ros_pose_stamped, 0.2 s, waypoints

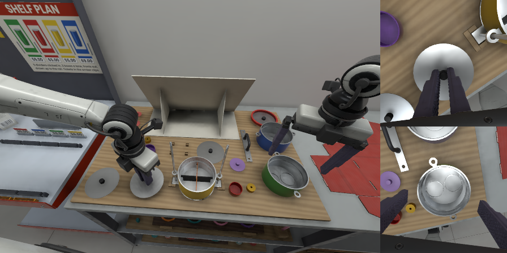R 465 -232 141, 0 0 -100, -24 -97 0, 128. L 353 212 44, 0 0 -100, -37 -93 0, 15. Base. Head 13 45. Camera 150 18 530, 69 15 -71, 22 -98 0
right_pose: {position: {x: 0.4648, y: -0.2322, z: 0.1415}, orientation: {x: -0.993, y: 0.122, z: 0.001, w: 0.001}}
right_gripper: {position: 0.1280}
left_pose: {position: {x: 0.3530, y: 0.2119, z: 0.0442}, orientation: {x: 0.982, y: -0.187, z: 0.001, w: 0.002}}
left_gripper: {position: 0.0146}
base: {forward: 0.0000, left: 0.0000, turn_left: 0.000}
head: {pan: 0.220, tilt: 0.785}

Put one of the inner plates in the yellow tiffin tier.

right_pose: {position: {x: 0.4653, y: -0.2324, z: 0.1417}, orientation: {x: -0.993, y: 0.119, z: 0.001, w: 0.001}}
left_pose: {position: {x: 0.3530, y: 0.2119, z: 0.1342}, orientation: {x: 0.983, y: -0.184, z: -0.001, w: 0.004}}
left_gripper: {position: 0.0000}
base: {forward: -0.0003, left: 0.0000, turn_left: 0.000}
